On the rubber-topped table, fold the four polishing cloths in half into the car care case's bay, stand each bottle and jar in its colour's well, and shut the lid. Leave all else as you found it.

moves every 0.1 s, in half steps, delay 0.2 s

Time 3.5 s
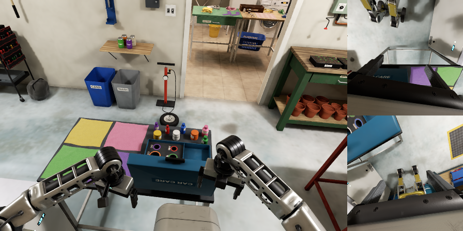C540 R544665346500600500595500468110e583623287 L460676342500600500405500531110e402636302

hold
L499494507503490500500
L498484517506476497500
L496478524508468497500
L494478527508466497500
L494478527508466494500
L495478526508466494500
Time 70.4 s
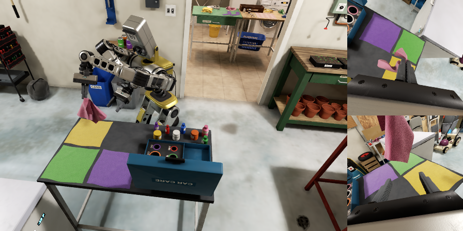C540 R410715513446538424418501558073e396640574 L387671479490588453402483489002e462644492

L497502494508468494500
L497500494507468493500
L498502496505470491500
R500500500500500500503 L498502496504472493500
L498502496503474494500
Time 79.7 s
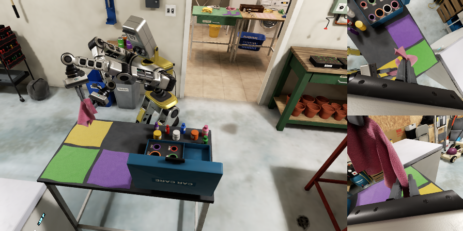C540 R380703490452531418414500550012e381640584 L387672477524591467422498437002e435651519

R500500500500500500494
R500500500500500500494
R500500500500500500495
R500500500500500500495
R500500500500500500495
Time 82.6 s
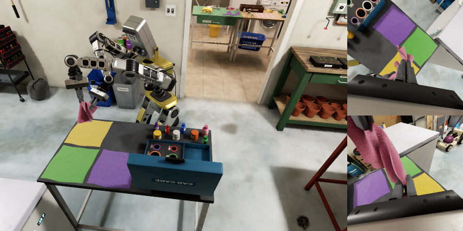C540 R380704498454551427414497551009e382633591 L382678480509593465406497467002e447640511

R497504527521496492500e488494524 L482518510499528504500
R497504527520496494500e489494523 L482518510499526504500
R499502527518498495500 L482518510499524504500
R498502526518498498500 L483520509499522504500
R496502524518498498500 L483518509500520506500
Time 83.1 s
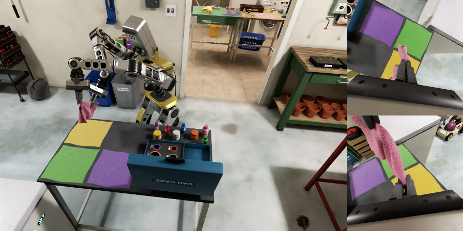C540 R380705505460566436412494548009e381630598 L377682482497593463400494493002e451638507

R494502524517500500500 L482518510500516506500
R495502526517502500500 L481518512502514504500
R494502527518504501500 L478520515504516504500
R492500529520504499500 L475522518506516505500
R490500529521504501500 L474524519507516507500
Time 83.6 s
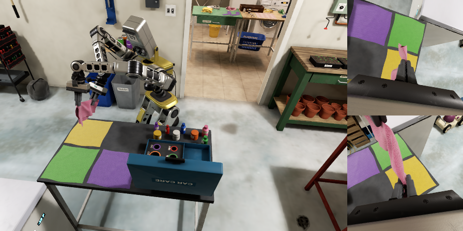C540 R379706512462576448412487546009e381628601 L373688485487592464401490510002e452639505

R488500530521504501500 L472524521509516508500
R488502530523504499500 L472526521509516508500
R485500530523504499500 L471526522510516510500
R484500532521504498500 L470526524512518508500
R485500530521504498500e500500500 L471524522512518508500
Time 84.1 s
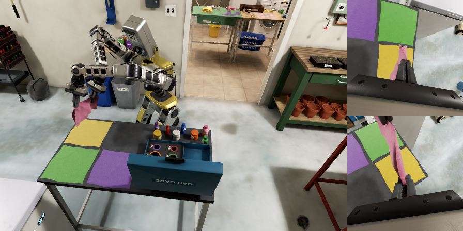C540 R376706520460585465414478546009e381628602 L366694490476593473405482524002e451643503

R485502527521506498500 L474522522510516507500
R487502526520506499500 L475522521509514508500
R488502524517504500500 L476520519509514508500
R489500523516502498500 L479518516507512507500
R491500519513502498500 L481514512507510507500
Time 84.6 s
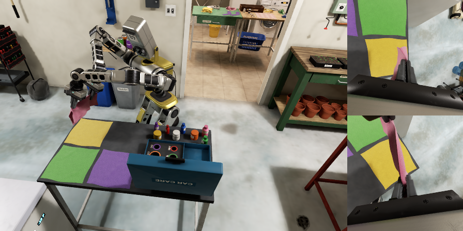C540 R372706528460590484415470544009e380629602 L358700496466593487411473536002e449648500

R493500516511504500500 L485514510506508505500
R495500511508502500500 L489510506504506504500
R497500506 L493506502
R499500504501500501500
L499500499
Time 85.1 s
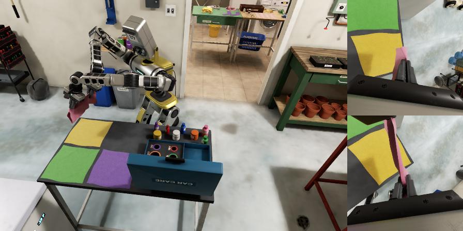C540 R370706532461592495416466542009e379630601 L354704500461592496416466542002e447653499

R503498500500500500500
hold
hold
hold
hold
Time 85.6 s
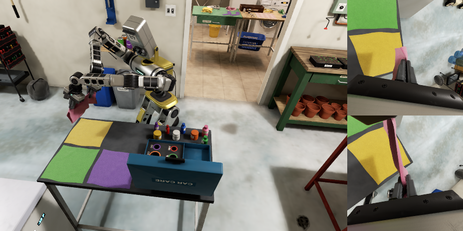C540 R369706533461592496416466542009e379630601 L353705501461592497416465542002e447653499

hold
hold
hold
B499500498
B497500490
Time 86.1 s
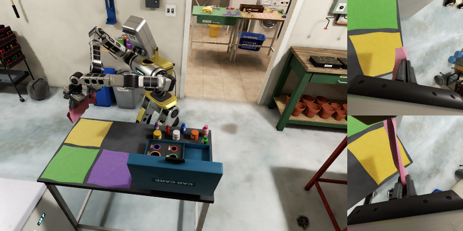C540 R369706533461592496416466542009e379630601 L353705501461592497416465542002e447653499

B494500479
R500498503 L499500499 B490500467
L497500500 B486501457
R502498504 L499498501499500501500 B483501448
B481501440
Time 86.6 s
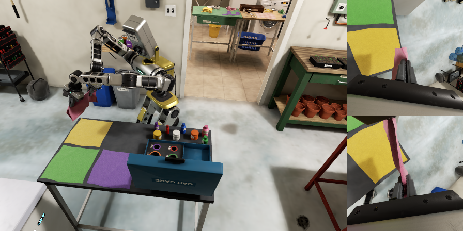C540 R368706540461592499419466547009e381630608 L350705509461592499419465547002e443653502

B480501433
R501500501500502500500 L499500499 B478501427
B476502423
B475502421
B475502421
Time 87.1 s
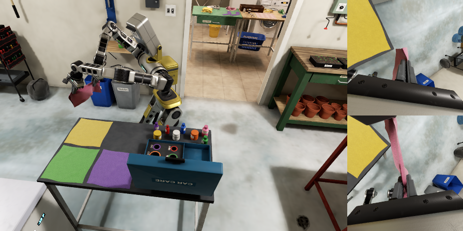C540 R366706571462592508432466565009e395630634 L341705545461592509432465564002e431653517

B476502421
B477502424
B478501428
B479501434
B481501440
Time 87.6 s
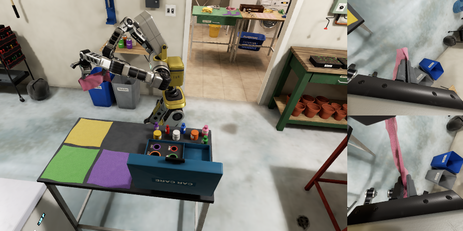C540 R375706610466592519454466582009e421630661 L344705592465592519453465581002e421653539

B484501448
B487501458
R500498497 L496500496 B491500469
B494500480
R500500497 L496500496 B497500490
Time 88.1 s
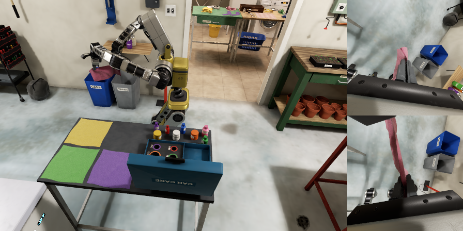C540 R388706635470592526472466590010e444630676 L354705624470592526472465589002e418653556

R501500496499498501500 L497500494 B496500498
L497500494 B489500501
B478500501
B468500500
B459500499
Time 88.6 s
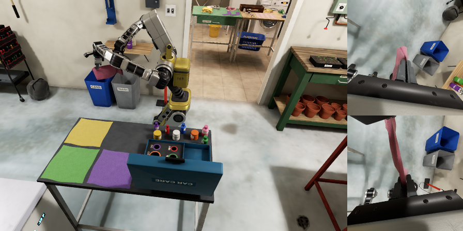C540 R392707639471592526475466591010e450630677 L357705629471592527475465590002e420653558

B452500499
B445500500
B440500500
B435500500
R501498499 B432500500
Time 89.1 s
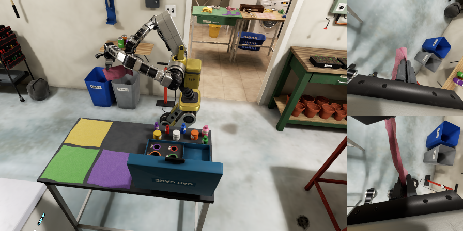C540 R415706636471592526475466591010e472630675 L380705627471592528475465590002e442653556

B431500500
B431500500
B432500500
B435500500
B439500500
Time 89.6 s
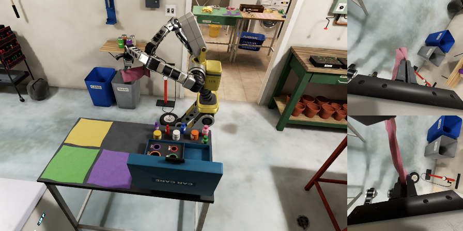C540 R451706632471592526475466591010e508630671 L417705623471592528475465590002e478653552

R500500500500500500500 B444500500
B451500499
B459500499
B467500500
B476500500
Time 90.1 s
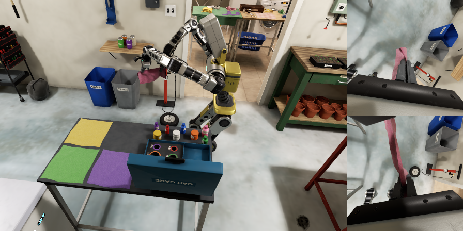C540 R483706629471592527475466591010e540630668 L449704619471592528475465590002e510653548

B486500500
hold
R499502499
hold
hold
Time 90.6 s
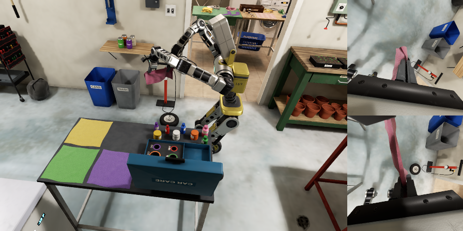C540 R495706628471592527475466591010e551630666 L460704618471592528475465590002e521653547

hold
hold
R500500500500500500500 L500500500500500500500
B500500502
B500500509
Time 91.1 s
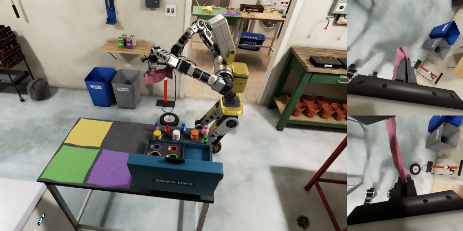C540 R494706628471592527475466591010e551630666 L459705618471592528475465590002e521653547

B500500518
B500500528
R500500497 L498500496 B500500536
B500500544
B500500552
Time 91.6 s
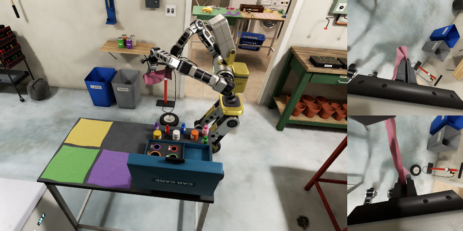C540 R492706622470592525471466589010e548630663 L458705611470592526471465589002e523653543

R501498499 B500500559
L499500499 B500500565
B500500570
B500500575
R501500499 L500500497 B500500578
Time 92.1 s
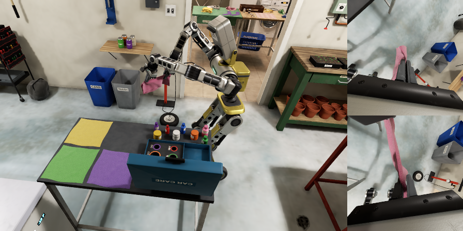C540 R489707598465592519454466582009e535630650 L458705580465592520454465581002e535653527

B500500581
B500500582
B500500583
B500500582
B500500581
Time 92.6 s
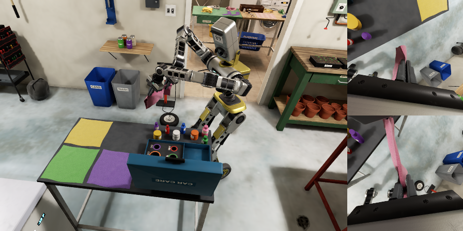C540 R493707563461592508432466565009e522630626 L469705537461592509432465564002e558653508

B500500578
B500500574
B500500570
B500500564
L499500501 B500500558
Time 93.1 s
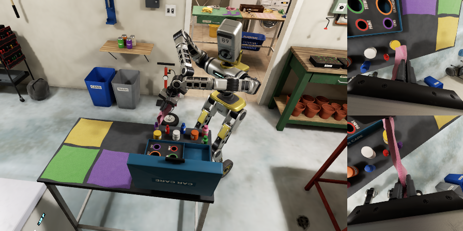C540 R508707531461592496416466542009e516630599 L492705499460592497416465542002e586653497

R499498501 B500500551
B500500544
B500500535
R499500501 L497500500 B500500527
B500500518
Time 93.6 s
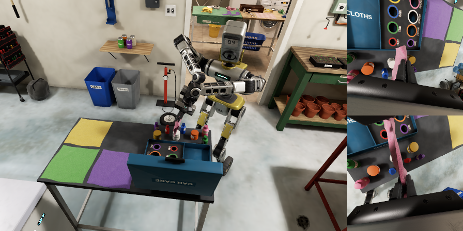C540 R523706512462592488409466523009e517630580 L514704477462592489409465523002e606653495

R497500503 L496502502 B500500508
hold
B502500500
B503500500
B504500500
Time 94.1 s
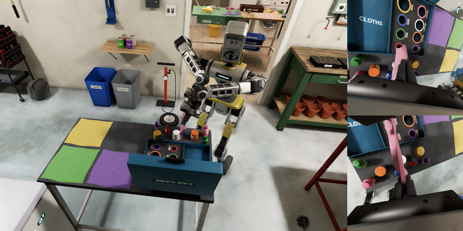C540 R527707507463592486408466518009e518630576 L521705472463592487408465518002e612653496

B506500500
B507500500
B508500500
B509500500
B510500500
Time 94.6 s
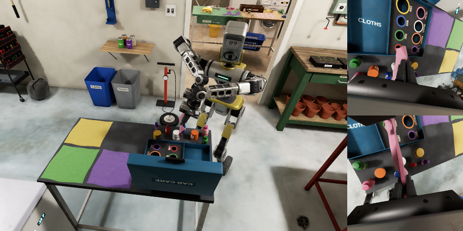C540 R526706505463592486408466518009e517630573 L519705470463592487408465518002e610653493

B510500500
B510500500
B510500500
B510500500
B510500500
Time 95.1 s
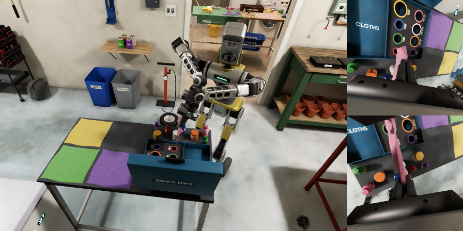C540 R523707501463592486408466518009e514630569 L516705465463592487408465518002e607653489

B510500500
B510500500
B509500500
B507500500
B506500500
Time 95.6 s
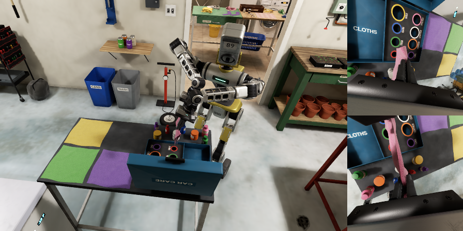C540 R520707496463592486408466518009e511630564 L513705461463592487408465518002e604653484

B505500500
B504500500
hold
hold
hold
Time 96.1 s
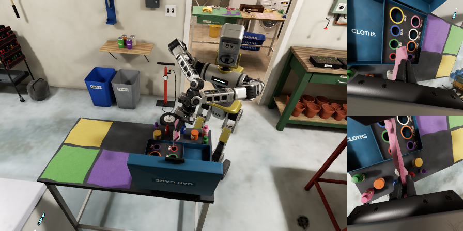C540 R518707493463592486408466518009e509630562 L512705458463592487408465518002e603653482

R500500500 L500500500
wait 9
R500500500 L500500500
hold
hold
hold
hold
R498502490499498501500 L500502489499498501500
R495504476496496502500 L496506475496496502500
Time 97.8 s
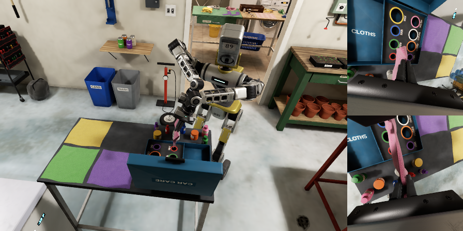C540 R518707493463592486408466518009e509630562 L512705458463592487408465518002e603653482

R490508458493494502500 L496512455493492502500
R486512445490490502500 L493516441489490503500
R485516434487488505500 L491520428486488503500
R484520427485486505500 L491522420483486503500
R484522427485486505500e489540468 L492524418483486503500
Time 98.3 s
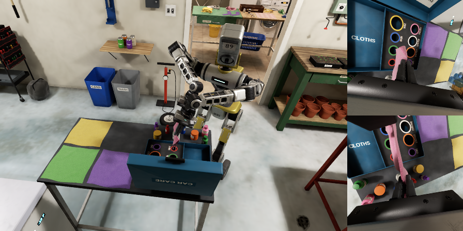C540 R516708485463591480407466515007e509633558 L511707450462590481408464515002e601656482

R485522434487488505500 L492526424485488505500
R489522448489492503500 L494526437487490505500
R493522461490494505500 L497526448489492503500
R498522473493496504500 L500526462489494503500
R505526483e500522486 L505528469492494503500
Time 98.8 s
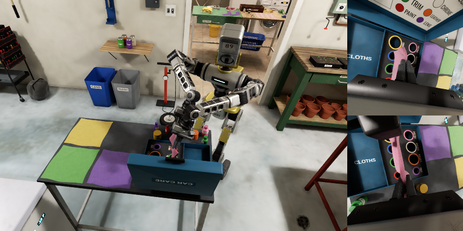C540 R512714467462586466407463510008e508642549 L509713432462586467408463510002e594665483

R511528488496498502500e494528486 L512532476494496503500
R514534488497498503500e500528483 L514536483497498503500
R518534490497498503500 L518536484496498504500
R522534491497498503500 L522534485
R524534495497500503500 L525532488497500503500
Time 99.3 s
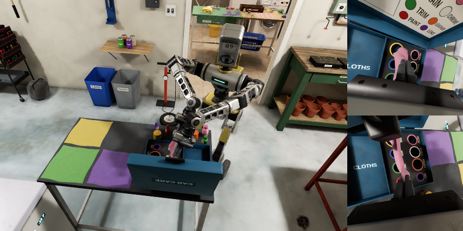C540 R514722461461584461408461509003e509649544 L510721426461584462408461509002e595669481

R525532496 L524532489
R527528495501500501500 L527530489
R528526496503500500500 L528526491501498499500
R532524498503502497500 L531524491503500497500
R535522498504502496500 L535524492504502496500
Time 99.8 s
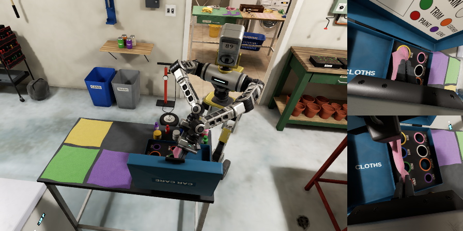C540 R520730459460582460409460509003e513654539 L516729423459582461409459509002e602670476

R538522497507502496500 L538524492506502497500
R541522497507502496500 L538522492507502496500
R541524497507504496500e514536483 L539522493505502494500
R538524500505504494500 L538524495505502494500
R537526499505502494500 L538526495505502494500
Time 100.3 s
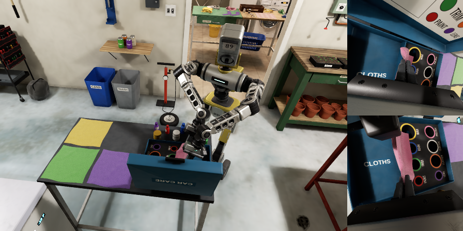C540 R529736457462585464408462509003e519659534 L525735421461585465408462509002e609671473

R538526497505502494500 L538526495505502494500
R538526497507502496500e521536484 L538526495505502494500
R537526499508502494500e514540488 L537528496505502494500
R534526499505502494500 L534526496505502494500
R534526499504502496500 L532526498504502496500
